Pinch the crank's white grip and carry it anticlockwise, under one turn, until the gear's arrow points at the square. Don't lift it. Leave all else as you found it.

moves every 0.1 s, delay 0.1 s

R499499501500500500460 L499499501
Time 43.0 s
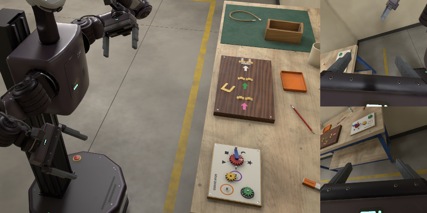C541 R445689415579560509484535408110e333692431 L468657506501551414412542524110e480668623

R507499504499500500460
R520500510498500501460 L499500501
R530501515497500501500e518491472
R536501517497499501460e537503457
R539500518497499501460e555509448
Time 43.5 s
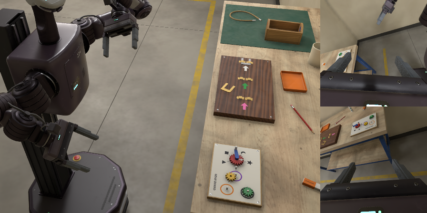C541 R455690419578562508484532407084e338689423 L468657506501551414412542524110e480668623

R543499519496500501463
R546500521495500501500
R547501523495500502500
R548502523495500502500
R549503522496500501500
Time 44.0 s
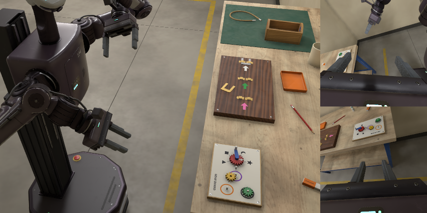C541 R481690430576565503484524404040e366681400 L468657506501551414412542524110e480668623

R548503521496500501500
R548503520496499501500
R548504520496499501500
R549505520495500501500e562483508
R549505520495500501500
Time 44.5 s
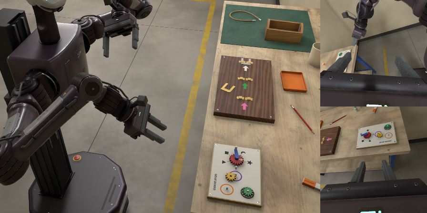C541 R508693441574567499485516402040e402669394 L468657506501551414412542524110e480668623

R549506518496500501500
R549508517496500502500
R549510516496500502500
R549512515496499501500
R548515512496499501500
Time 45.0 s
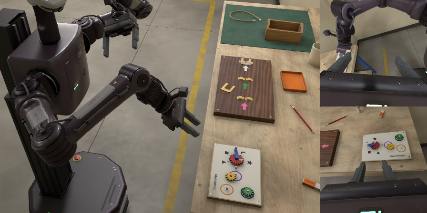C541 R536697451572569493485506401040e432663404 L468657507501551414412542524110e480668623

R545518509496500501500
R535518505497500501500
R522515500498500500500e515502513
R510508498
hold
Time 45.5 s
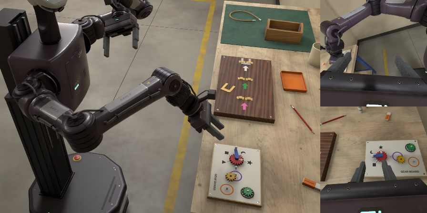C541 R556706455570570489485500401040e448664416 L468657507501551414412542524110e480668623

R498500499500500500500
hold
hold
R506506500500500500486
R512513501
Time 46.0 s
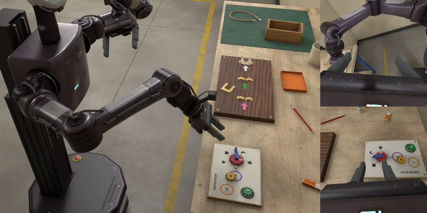C541 R556707454570570489485500401040e448664416 L468657507501551414412542524110e480668623

R515518501
R517520500
R518520500
R517519499
R515515498
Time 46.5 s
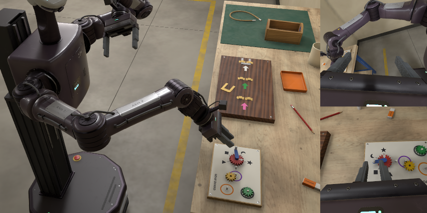C541 R566718454570570489485500401026e453668421 L468657507501551414412542524110e480668623

R511511498
R507507498
R504504500
R501502500
hold
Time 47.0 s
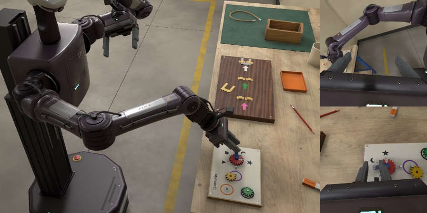C541 R571723454570570489485500401026e456671424 L468657507501551414412542524110e480668623

hold
R499498500500500500482
hold
hold
hold
hold
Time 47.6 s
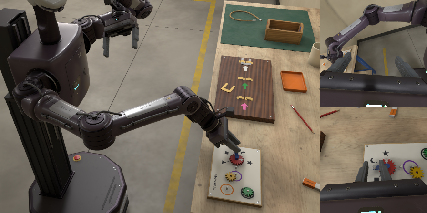C541 R571723454570570489485500401026e457671425 L468657507501551414412542524110e480668623

hold
R498499501500500500497
hold
hold
R495500501
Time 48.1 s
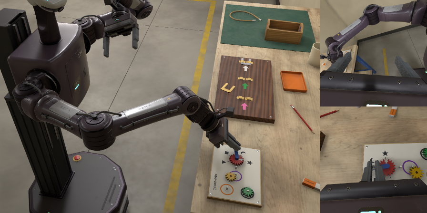C541 R571723453570570489485499401007e457671425 L468657507501551414412542524110e480668623

R492500501
R490500500
R488500499
R487500497500500500500
R488500496
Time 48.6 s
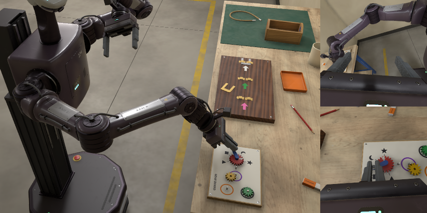C541 R568723453570570489485500401007e454671422 L468657507501551414412542524110e480668623

R489500494
R490500493
R491500491
R492500490
R494500488
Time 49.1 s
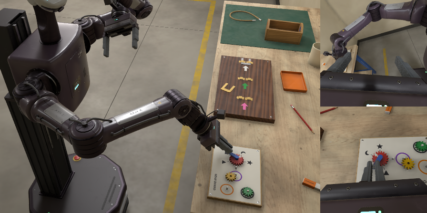C541 R564723450571570490486500401007e450671417 L468657507501551414412542524110e480668623

R496500487
R498500486
R499500486
R501500486
R503500487
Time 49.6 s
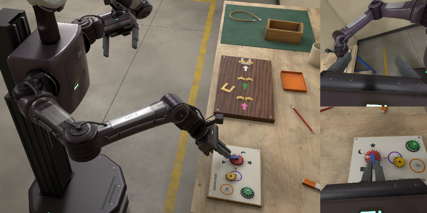C541 R562723445570570490486500401007e447671414 L468657507501551414412542524110e480668623

R505500488
R505500489
R505500491
R505500493
hold
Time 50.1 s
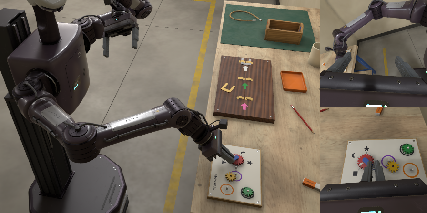C541 R564723439570570490486500401006e447672414 L468657507501551414412542524110e480668623

hold
hold
R499500500500500500515
hold
hold
hold
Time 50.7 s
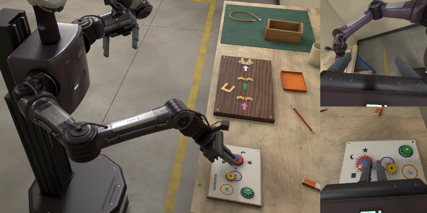C541 R565723438570571490486500401019e447672414 L468657507501551414412542524110e480668623

hold
hold
R496495501
R491489501
R483480502500500500538
R476470504
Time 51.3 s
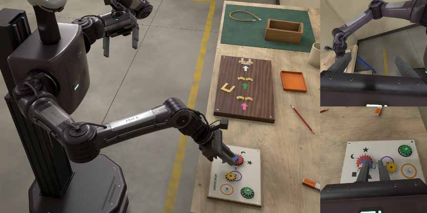C541 R563721439570570490486500401022e446671413 L468657507501551414412542524110e480668623

R471465505
R470465505e486484492
R470465504
R470465504
R472468504
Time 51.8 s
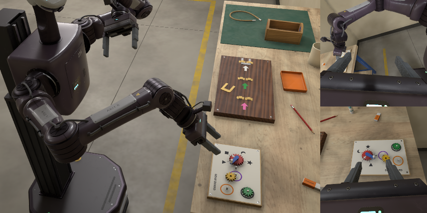C541 R549703441571570490486500401060e438664408 L468657507501551414412542524110e480668623

R477473504
R485483503
R493493502
hold
hold
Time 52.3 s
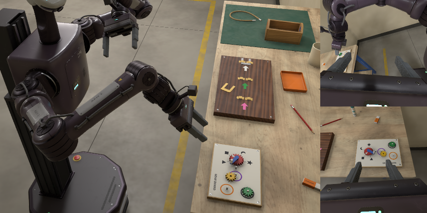C541 R538692442570570490486500401060e433660406 L468657507501551414412542524110e480668623

R499499500
hold
hold
R498498501
hold
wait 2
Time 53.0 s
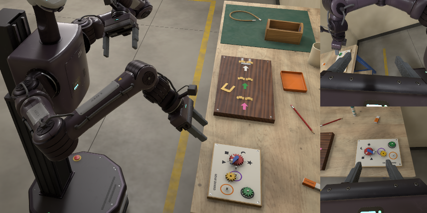C541 R538691442570571490486500401060e433660406 L468657507501551414412542524110e480668623

hold
hold
hold
hold
hold
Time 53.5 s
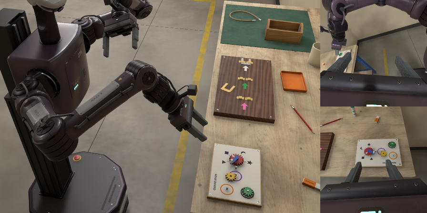C541 R538691442570571490486500401060e433660406 L468657507501551414412542524110e480668623

hold
hold
hold
hold
hold
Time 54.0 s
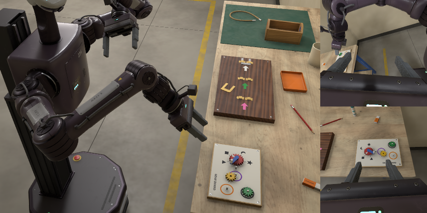C541 R538691442570571490486500401060e433660406 L468657507501551414412542524110e480668623

done
